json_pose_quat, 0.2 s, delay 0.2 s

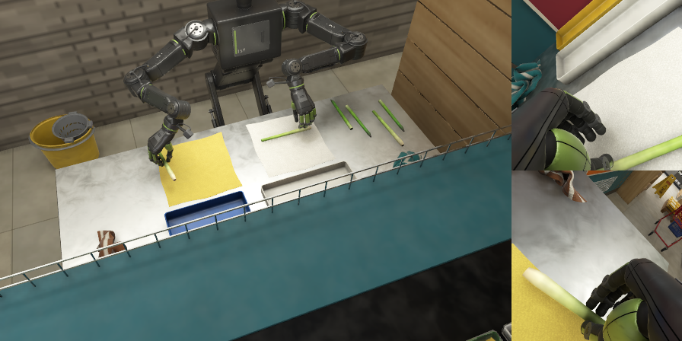R 487 -487 933, 0 0 -100, 23 -97 0, 13, tips 15 32 124, 21 60 126, 4 59 126, -13 56 121, -28 56 109. L 474 67 932, 0 0 -100, -99 -11 0, 23, tips 14 -28 124, 21 -66 126, 4 -66 126, -13 -66 121, -28 -68 109. Base. Camera 1621 -492 2164, -61 20 -77, 33 94 -2
{"right": {"position": [0.487, -0.487, 0.933], "rotation": [0.000, 0.994, 0.114, 0.002], "gripper": 0.013, "thumb": [0.015, 0.032, 0.124], "index": [0.021, 0.060, 0.126], "middle": [0.004, 0.059, 0.126], "ring": [-0.013, 0.056, 0.121], "little": [-0.028, 0.056, 0.109]}, "left": {"position": [0.474, 0.067, 0.932], "rotation": [0.001, -0.745, 0.667, 0.001], "gripper": 0.023, "thumb": [0.014, -0.028, 0.124], "index": [0.021, -0.066, 0.126], "middle": [0.004, -0.066, 0.126], "ring": [-0.013, -0.066, 0.121], "little": [-0.028, -0.068, 0.109]}, "base": [0.000, 0.000, 0.000]}

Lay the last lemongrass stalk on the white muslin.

{"right": {"position": [0.477, -0.400, 0.934], "rotation": [0.000, 0.973, 0.232, 0.002], "gripper": 0.000, "thumb": [0.016, 0.041, 0.122], "index": [0.021, 0.055, 0.124], "middle": [0.004, 0.056, 0.124], "ring": [-0.012, 0.055, 0.121], "little": [-0.028, 0.055, 0.109]}, "left": {"position": [0.493, 0.129, 0.938], "rotation": [-0.001, -0.824, 0.566, 0.002], "gripper": 0.025, "thumb": [0.015, -0.027, 0.124], "ring": [-0.013, -0.067, 0.121], "little": [-0.028, -0.069, 0.109]}}
